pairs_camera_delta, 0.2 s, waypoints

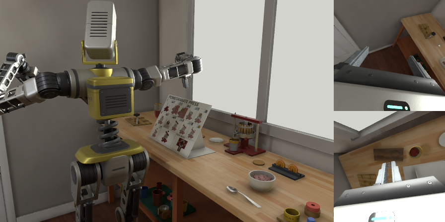R 127 -172 1816, 16 83 53, 49 40 -77, 13. L -736 -159 1483, 2 46 89, 100 1 -3, 110. Base. Camera 551, 0 -98 -22

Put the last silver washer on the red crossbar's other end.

R: position x=+0 y=+0 z=+1 rotation rx=-0.1 ry=+0.0 rz=+0.0 grip=-4 | L: position x=+0 y=+0 z=+1 rotation rx=-0.1 ry=+0.0 rz=+0.0 | base forward=-43 left=+0 turn_left=+0.0
